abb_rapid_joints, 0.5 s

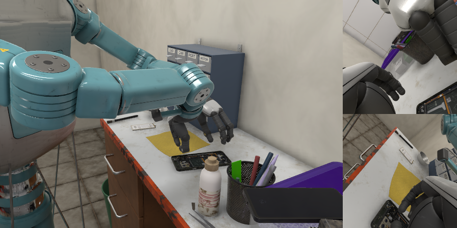R joints 82 3 -84 62 -79 66 106, 501 76 61, 14 2 -99, -52 85 -5, 8, tips 17 30 108, 18 63 108, 7 44 70. L joints 48 45 -54 104 35 -38 15, 584 161 66, 36 -9 -93, -72 61 -34, 45, tips 15 -16 125, 21 -76 125, 4 -76 125. Torso joints 247. Camera 655 -542 398, -27 90 -35, 96 29 1
T_ROB_R: MoveAbsJ [81.7,3.3,-83.6,61.7,-79.0,66.4,106.4], vmax, fine, tool0;
T_ROB_R: g_MoveTo 8.2;
T_ROB_R: Set_thumb [16.8,30.1,107.7];
T_ROB_R: Set_index [18.2,62.9,108.5];
T_ROB_R: Set_middle [6.5,43.6,69.5];
T_ROB_L: MoveAbsJ [48.3,45.4,-53.6,104.4,34.7,-38.4,14.7], vmax, fine, tool0;
T_ROB_L: g_MoveTo 45.4;
T_ROB_L: Set_thumb [15.3,-15.5,124.8];
T_ROB_L: Set_index [21.1,-76.0,125.2];
T_ROB_L: Set_middle [4.2,-75.9,125.4];
Set_torso [246.8];

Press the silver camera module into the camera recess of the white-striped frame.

T_ROB_R: MoveAbsJ [83.9,10.2,-83.2,74.6,-79.0,67.1,113.4], vmax, fine, tool0;
T_ROB_R: g_MoveTo 28.0;
T_ROB_R: Set_thumb [15.0,16.8,106.7];
T_ROB_R: Set_index [16.4,77.5,107.9];
T_ROB_R: Set_middle [6.5,43.6,74.5];
T_ROB_L: MoveAbsJ [47.1,50.2,-50.5,116.7,34.0,-45.8,19.8], vmax, fine, tool0;
T_ROB_L: g_MoveTo 51.9;
T_ROB_L: Set_thumb [15.4,-13.1,124.9];
T_ROB_L: Set_index [21.1,-80.1,125.1];
T_ROB_L: Set_middle [4.2,-80.1,125.3];
